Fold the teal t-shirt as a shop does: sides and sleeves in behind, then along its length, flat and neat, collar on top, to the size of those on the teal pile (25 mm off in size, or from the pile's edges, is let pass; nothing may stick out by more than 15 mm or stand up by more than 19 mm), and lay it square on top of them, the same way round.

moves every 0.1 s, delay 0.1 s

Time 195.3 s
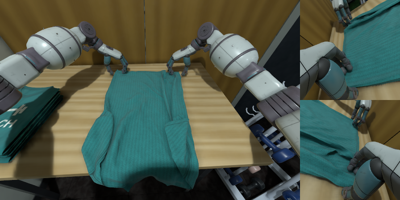C544 R541601419500600500403500526049t521523653i530593655m505593655e606572315 L446603421500600500403500475050t521477653i530407654m506407654e388552312 E497544

R500503500 L500503500
R500504500 L500503500
L500504500
Ri499501500 L500504500
Rm501500500 L500505500
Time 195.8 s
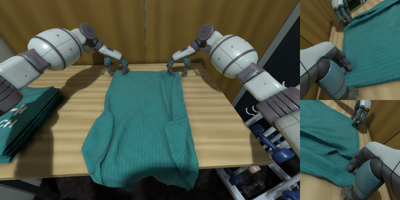C544 R541601419500600500403500526049t521523653i530592654m506593654e606573316 L446604421500600500403500474050t521477653i530407654m506407654e388553312 E497544

Li500500501
Lt500500501
hold
Ri500501501m500501501
Li499500500
R500504501500500500500t500503500i500498500m500497500 Lt500496500i500504500m500503501
R500504501500500501500t500505500i500494500m500495500 Lt500494500i500506500m500505501
R501504501500500502500 L500505501i500506500m500505500
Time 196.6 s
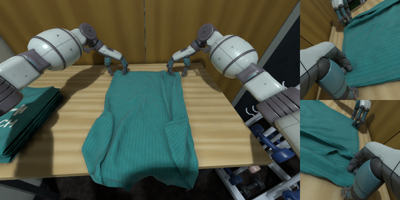C544 R541601419499600500403499526046t522525653i529591655m506591654e607573315 L446604421500600500403500475047t521476654i530409655m506408655e388553312 E497544

R501504501501500503500t500504500i500494500m500496500 Lt500494500i500506500m500506500
R501504500t500503500i500493499m500495500 Lt500494500i500506500m500506500
R501504500500500501500i500494499 Lt500494500i500507500m500505500
R500504501t500503500i500495500m499495500 Lt500494500i500507500m500506500
Rt500504500i500496500m499495500 Lt500494500i500507500m500505500
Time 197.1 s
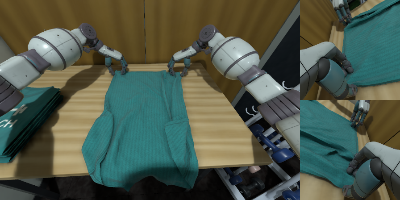C544 R541601419495600501404495526033t521529653i529582654m506584654e607574314 L446604421500600500403500475031t521469654i530417655m506417655e388553312 E497544

R499505501i501496500m500495500 Lt500494499i500508499m500505500
Rt500505500i501495500m500495500 Lt500493499i500508499m500506500
Rt500506500i500496500m500495500 Li500508500m500505500
R499504501t500506500i500495500m500495500 Lt500496500i500506500m500505500
Rt500507500i500495500m500495500 Lt500496500i500502499m500505500
